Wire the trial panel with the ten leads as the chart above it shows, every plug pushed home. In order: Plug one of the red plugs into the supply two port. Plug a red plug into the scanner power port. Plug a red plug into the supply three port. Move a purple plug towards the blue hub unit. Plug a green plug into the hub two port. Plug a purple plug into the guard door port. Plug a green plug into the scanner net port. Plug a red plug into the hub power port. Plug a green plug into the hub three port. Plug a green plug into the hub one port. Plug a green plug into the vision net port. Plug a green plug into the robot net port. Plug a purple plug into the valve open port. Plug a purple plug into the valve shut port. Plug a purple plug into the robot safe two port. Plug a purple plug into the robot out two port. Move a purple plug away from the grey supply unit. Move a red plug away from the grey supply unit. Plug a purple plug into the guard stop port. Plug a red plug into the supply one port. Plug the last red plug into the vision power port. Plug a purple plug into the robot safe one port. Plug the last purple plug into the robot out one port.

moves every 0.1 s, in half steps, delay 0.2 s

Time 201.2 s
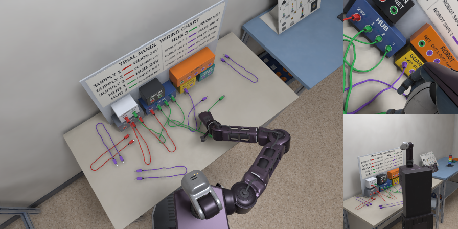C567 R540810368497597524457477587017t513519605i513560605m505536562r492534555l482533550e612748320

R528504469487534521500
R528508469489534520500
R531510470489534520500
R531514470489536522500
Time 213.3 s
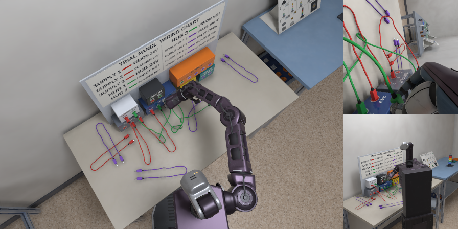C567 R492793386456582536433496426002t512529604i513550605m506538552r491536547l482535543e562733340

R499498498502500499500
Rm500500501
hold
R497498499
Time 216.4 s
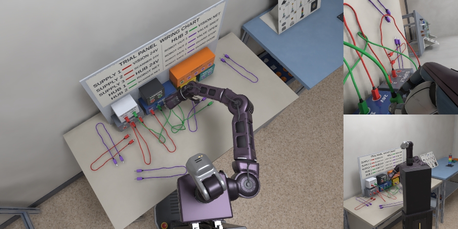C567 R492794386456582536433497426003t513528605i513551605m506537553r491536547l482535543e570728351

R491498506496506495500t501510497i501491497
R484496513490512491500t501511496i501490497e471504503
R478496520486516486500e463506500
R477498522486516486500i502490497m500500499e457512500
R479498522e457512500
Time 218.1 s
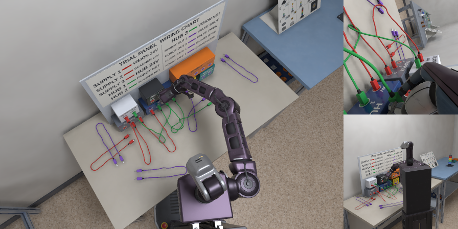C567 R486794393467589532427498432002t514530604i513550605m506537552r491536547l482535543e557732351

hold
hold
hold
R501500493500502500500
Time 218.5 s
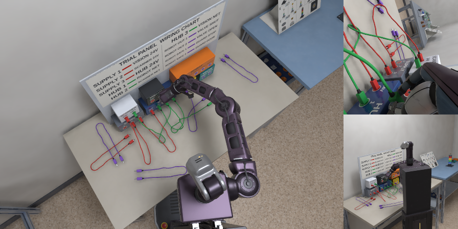C567 R486794393467589532427498432001t514530604i515551606m506537552r491536547l482535543e557732351

R505500487t501519493i502480491
R510500481498504501500t501515495i501484493
R511498480t501509497i500490496
R507498486498502501500t502507498i500493498
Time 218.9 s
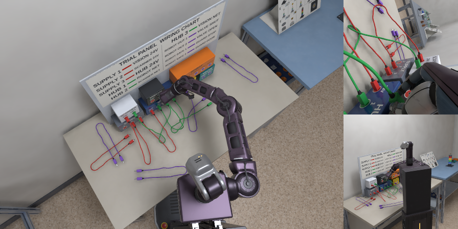C567 R487794392468589533426498433001t512530604i515550606m506537552r491536547l482535543e559731351

Rt502508498m500500501
Rr500499501l500499501
hold
R498500496t501507498m500500501
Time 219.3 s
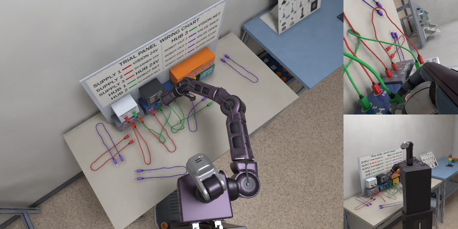C567 R488794390468589532425496434003t513529605i513551606m506537553r491536547l482535543e562729352

hold
Rm500500501
hold
hold
R498500501501508502500t501508497
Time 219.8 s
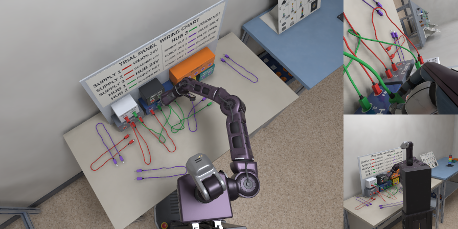C567 R488794390468589532425496434003t513529605i513551606m506537554r491535548l482534544e563729352

R494502502502518504500t501509497i501491497
R493502505502526504500m500500499
R491504506504530505500r500501499
R490502508503524503500
R489502509503514501500l500501499
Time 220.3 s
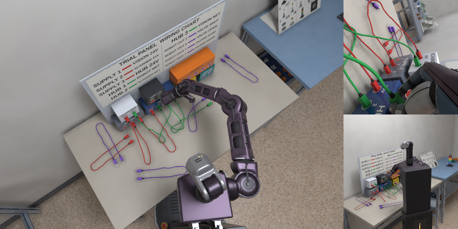C567 R488794391470588537417495444003t513529604i513551606m506537554r491535548l482534544e565728352

R489500509
R490500506502498499500
hold
Rt501511497i502490497
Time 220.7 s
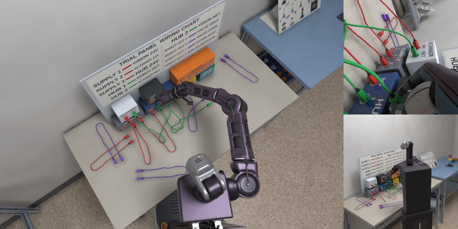C567 R486795393473587540413495451003t513529604i513551605m506537553r491536547l481535543e563728352

Rt501513496i502488496
Rt501514495i502486495
Rt501516494i503484494
R497498499503500501500i503484494
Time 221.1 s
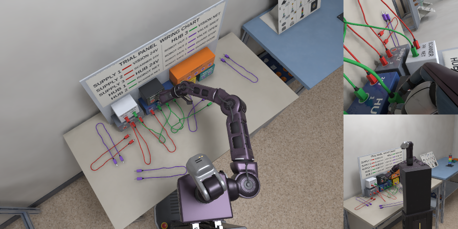C567 R486795394472587540413496450002t514529604i513550605m506537553r491536547l481535543e563728352

R498498501505500502500i502485494
R497500499513500505500t500510497i500490496m500501499
R499502498522502511500t499508498i500492497m500501500
R498502496528502515500i501491497
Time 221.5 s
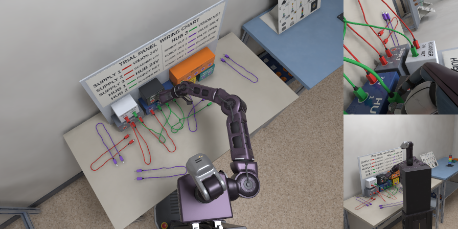C567 R486795394472586542414496450002t514529604i514550605m506537553r491536547l481535543e563728352

R498502496530502516500t499510497i501490497
R498502496528502515500t500512496
R498502496525502514500t500511497i501491497
R499500498519500510500i502490497
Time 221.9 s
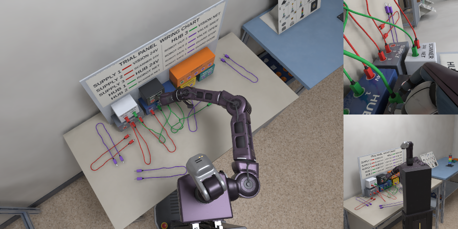C567 R486795394465574557413496450003t513528605i513550605m506538553r491536547l481535543e571732352

Rt501512496i502489496
Rt501510497i502490497
Rt500509497i501492497
Rt500510497i501491497
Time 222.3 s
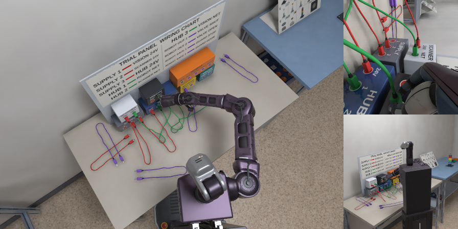C567 R486795394461566564413497450003t513529605i514550605m506538553r491536547l481535543e574735351

Rt501514495i502487495
R494500502501498497500t502522491i504479491m500499501l501499501
R492500507504496494500t502523490m500499500
R487498512506494493500t502520492i504481492
R486498514506492493500t501522491i504479491l500501500
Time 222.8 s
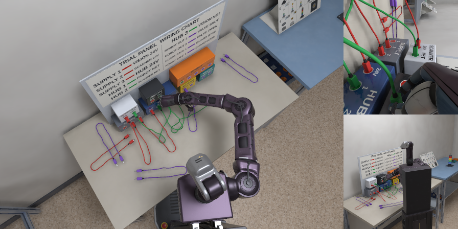C567 R486795394461566564414498449002t514529604i513550605m506538553r491536547l482535543e574735351

R485498517506492493500t501524489i505476489
R488500518504494494500t500525489i505475488
hold
R491502515501500497500
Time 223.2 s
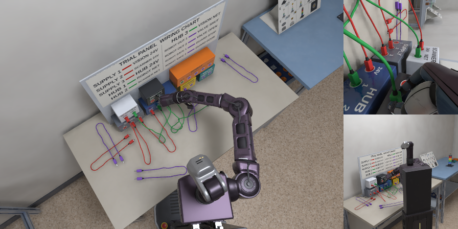C567 R484795395460566564417504445001t516530604i513550605m506537553r491536547l481535543e570734351

hold
R491502515502500499500
Rt498525489
hold
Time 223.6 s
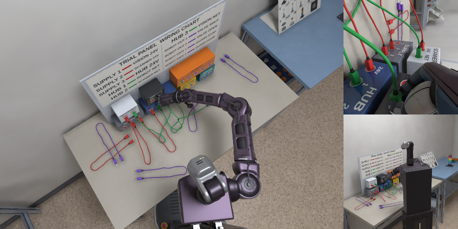C567 R484794395461566564417505444001t516530604i513550605m506537553r491536547l481535543e569733352

hold
R492502512503498497500
R491502515506494493500
R491502515506494493500
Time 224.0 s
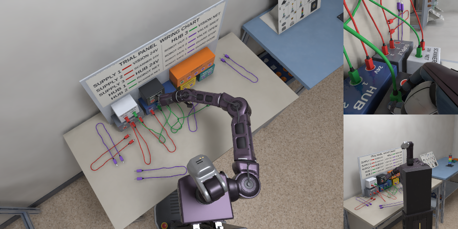C567 R484794396461566564417505444001t516530604i513550605m506537553r491536547l481535543e569734352

Rt497525489
R490502513
hold
R490502513
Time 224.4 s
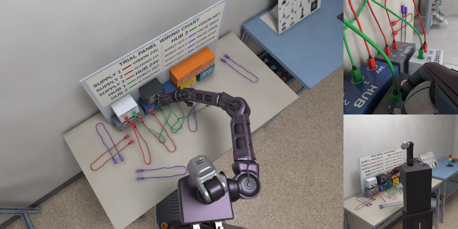C567 R484794396461566564420509441001t516530604i513550605m506537553r491536547l481535543e568733352

R491502515502500499500t496525488i505475487
R487502516503498497500
R487502516
Rt500526488i505476488
hold
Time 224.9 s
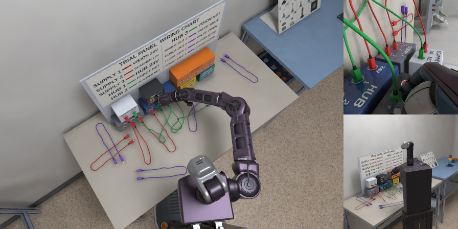C567 R484794396461566564420510441001t516529604i513549605m506537553r491536547l481535543e567732352

hold
R495502509t499514495i502488495
R499502503t499500500i500499500
R502502499t499498500i500502500
R502502495t499496500i500503500
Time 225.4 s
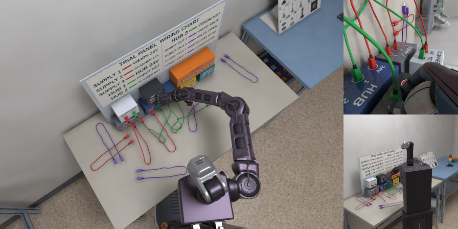C567 R484794397461566564420511440002t517529604i513550605m506537553r491536547l481535543e567732352

R503498492t499491500i500508500m500500502r500500501l500500501
R503492490t498492500i500510500m500498503r500498505l501497503
R504482488t497495500i499506500m500499506r500499503l500499503
R508472482m499499506r500498505l501499504
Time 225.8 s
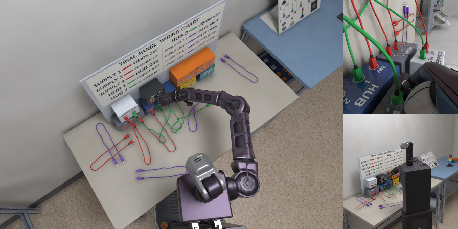C567 R484795396461566564420511441009t516524604i513554605m506537554r491536547l481535543e568731352

R511464474m499501505r500499504
R513460469r500499504l501499503
R513466473
R509474479m500500501
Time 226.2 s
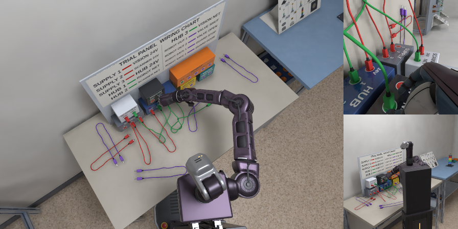C567 R486790393461566565420511441016t513519604i512560605m505536560r492534553l482533548e571726351

Rm500500501l500500501
R500494494
hold
hold
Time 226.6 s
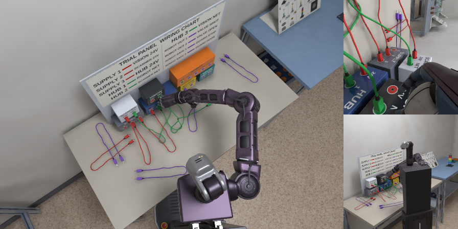C567 R488785390461566565420511441017t513519604i512560605m505536562r492534555l482533550e574719350

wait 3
R497490499e500492500
R497474499e500476500
R497456497e500460500
R498444496e502448499
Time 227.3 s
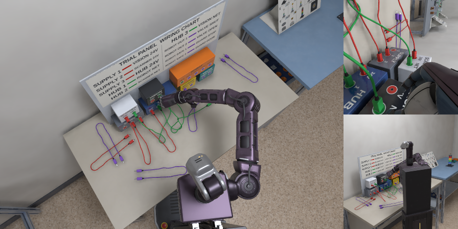C567 R488784390461566564420511441017t513519604i512560605m505536562r492534555l482533550e574719350

R498444496e502448499
R499448498e500450500
R497456499e498456501
R497464499e498462501
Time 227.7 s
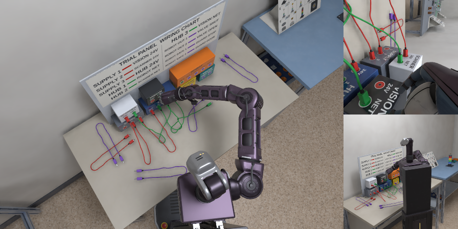C567 R488773389461566564420511441017t513519604i512560605m505536562r492534555l482533550e574707350

R498478496e499476503
Re503492501
hold
hold
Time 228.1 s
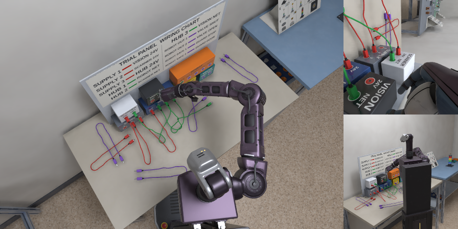C567 R488767389461566564420511441017t513519604i512560605m505536562r492534555l482533550e574702350

hold
hold
B503500500
B512499499
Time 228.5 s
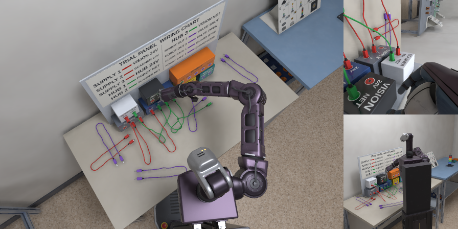C567 R488767390461566564420511441017t513519604i512560605m505536562r492534555l482533550e574702350

B525497499
B533496499
B529497499
B517499499
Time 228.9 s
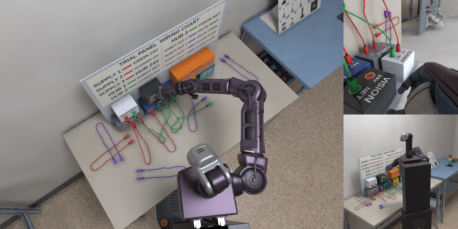C567 R488766395461565565420511441017t513519604i512560605m505536562r492534555l482533550e574702355

hold
hold
hold
hold
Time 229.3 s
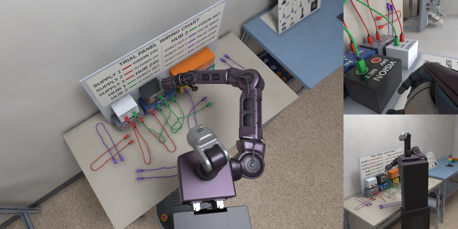C567 R488767402461566565420511441017t513519604i512560605m505536562r492534555l482533550e575701363

hold
hold
hold
hold
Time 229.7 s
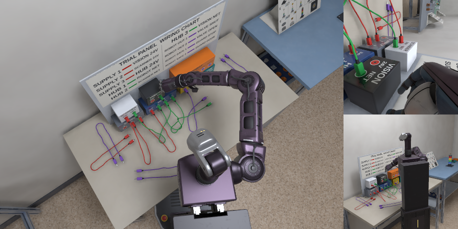C567 R489768403461566564420511441017t513519604i512560605m505536562r492534555l482533550e575702363

hold
hold
R505504496500502504500
R514508488497506510500
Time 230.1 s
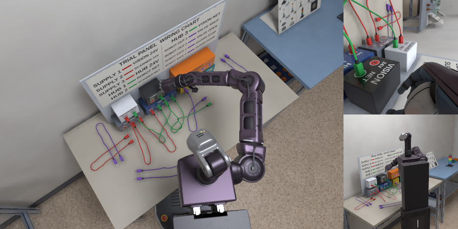C567 R488767402461566565420511441017t513519604i512560605m505536562r492534555l482533550e575702363

R530514479494512517500
R543520472491516525500
R549524467490522528500
R552526464490524528500
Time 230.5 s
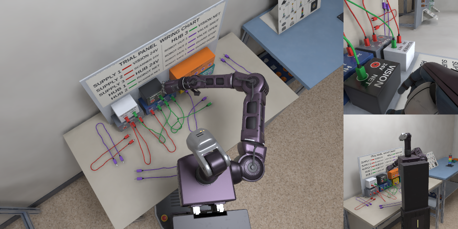C567 R494770399459564565416500447017t513519604i512560605m505536562r492534555l482533550e584708362

R552526459492526527500
R552528457493528525500
R554526457491530521500
R553526461492532518500
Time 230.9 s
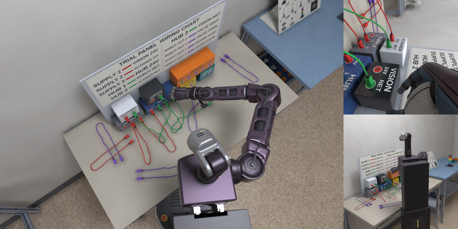C567 R504775392459561568409481463017t513519604i512560605m505536562r492534555l482533550e600721356

R548530470493534514500
R544536482494534511500
R539542499496536506500
R534546514496538502500e500534489
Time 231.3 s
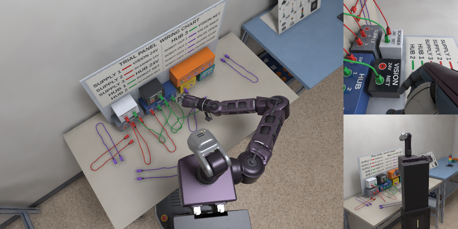C567 R514780387467561572406471482017t513519604i512560605m505536562r492534555l482533550e608729350

R531550522497540497500e487526501
R530550525498540496500
R531550524498540494500
R531546522495538493500
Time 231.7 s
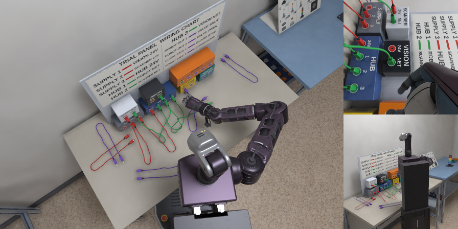C567 R522789390486563577405470507017t513519604i512560605m505536562r492534555l482533550e609736347

R530544525494538491500
R527544524494538491500
R528544521493538492500e469522508
R529542518492538490500
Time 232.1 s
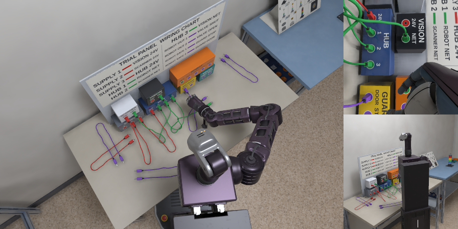C567 R529800396512565575410475536017t513519604i512560605m505536562r492534555l482533550e604743348

R532540511489536489500
R536538505487536490500
R539536499487536490500
R540536497485536489500
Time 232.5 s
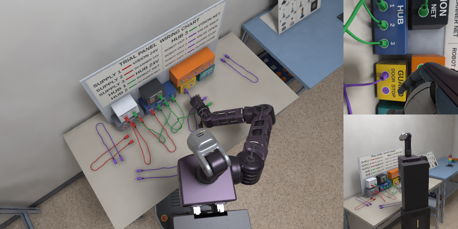C567 R536807398531568566419483556017t513519604i512560605m505536562r492534555l482533550e600746349

R538536498485534489500
R533532497485532491500e481508506
R525524498488524492500
R517514500491518495500
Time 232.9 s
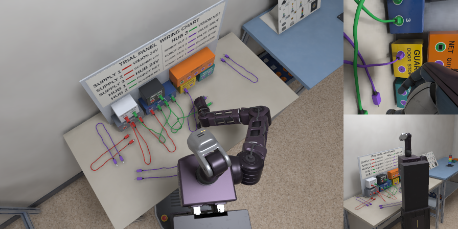C567 R544815398549571550433494574017t513519604i512560605m505536562r492534555l482533550e597749348

R506506500
R502502499499504498500
R499500498
hold
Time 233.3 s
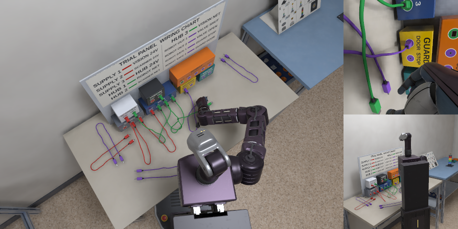C567 R548817398556572541441500581017t513519604i512560605m505536562r492534555l482533550e594750349

hold
R503508503501500497500
R509518507503500497500
R519534514504502494500
R524542516505504491500
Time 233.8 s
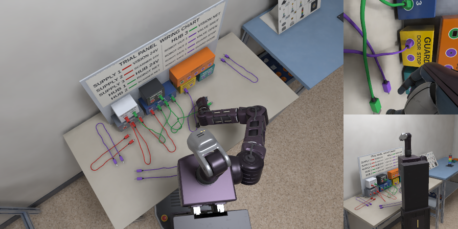C567 R548819398557571541442500581017t513519604i512560605m505536562r492534555l482533550e594751349

R521542513
R514534507503502497500
R505524502
R500516500502500499500
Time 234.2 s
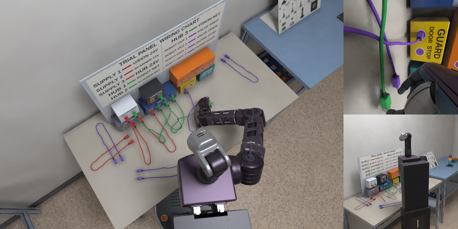C567 R553825401561568541443500582017t513519604i512560605m505536562r492534555l482533550e592754348

hold
hold
hold
Rt499505500i500496500
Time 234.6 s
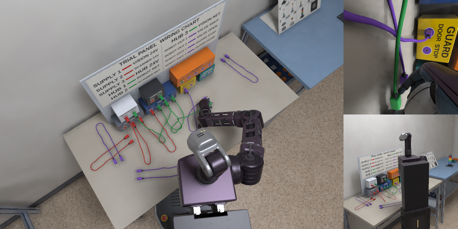C567 R553829402561567542444500583017t513519604i512560605m505536562r492534555l482533550e590757347

hold
Rt500505500
Rt500504500i500496500
Rt500504500
Rt500504500i500496500
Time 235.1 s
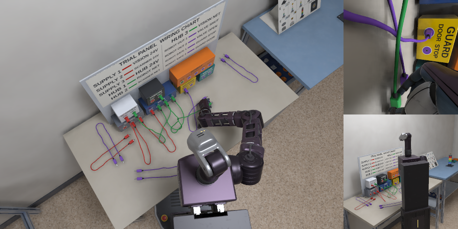C567 R553829402561567542443500582010t513524604i512557605m505536562r492534555l482533550e590757347

Rt500504500i500496500
Rt500504500i500496500
Ri501496500
Rt500504499i500497499
